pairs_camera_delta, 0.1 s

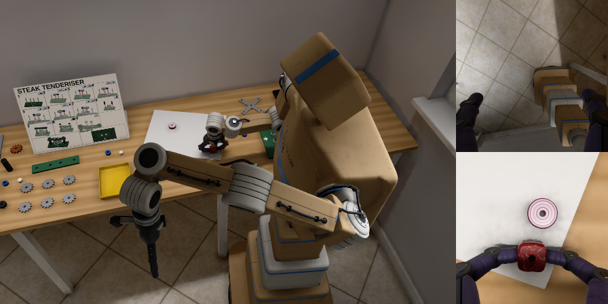R -66 -9 1717, -6 45 89, 98 -16 15, 26, tips 0 -22 129, 0 21 130. L -181 235 967, -1 64 77, -8 -77 63, 126, tips 0 75 146, 0 -74 147. Base. Camera 1336, 1 -64 -77

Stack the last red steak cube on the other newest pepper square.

R: position x=+0 y=-1 z=-2 grip=-15 thumb thumb_x=+0 thumb_y=+5 thumb_z=-2 index index_x=+0 index_y=-8 index_z=-3 | L: position x=+0 y=+0 z=+0
